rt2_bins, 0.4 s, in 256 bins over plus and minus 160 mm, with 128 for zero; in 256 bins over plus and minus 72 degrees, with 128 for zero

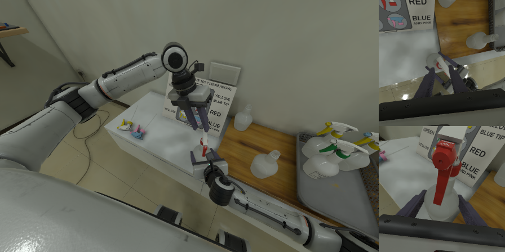R 465 70 445, 73 39 -56, 47 -88 0, 88. L 464 87 629, 2 -32 -95, -17 -93 32, 39. Base. Camera 144 25 996, 63 21 -74, 32 -95 0

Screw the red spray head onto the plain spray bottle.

0 128 128 128 128 128 128 91 124 115 119 155 131 168 177 128 128 128
